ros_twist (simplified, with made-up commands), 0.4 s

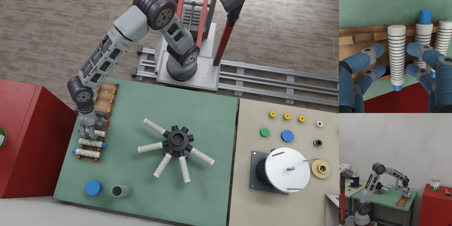R 782 -321 795, 37 0 -93, 93 0 37, 31, tips 19 -23 146, 18 23 146, -18 24 147, -18 -24 146. Base. Camera 963 49 1804, -30 -6 -95, -17 98 0

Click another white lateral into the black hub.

twist: {linear: {x: 0.004, y: 0.000, z: -0.013}, angular: {x: 0.00, y: 0.00, z: 0.00}}
gripper: {position: 0.027}
thumb: {thumb_x: 0.000, thumb_y: 0.007, thumb_z: 0.000}
index: {index_x: 0.000, index_y: -0.008, index_z: 0.000}
middle: {middle_x: 0.000, middle_y: -0.007, middle_z: -0.001}
ring: {ring_x: 0.000, ring_y: 0.008, ring_z: 0.000}
cmd_vel: {linear: {x: 0.000, y: 0.000}, angular: {z: 0.000}}
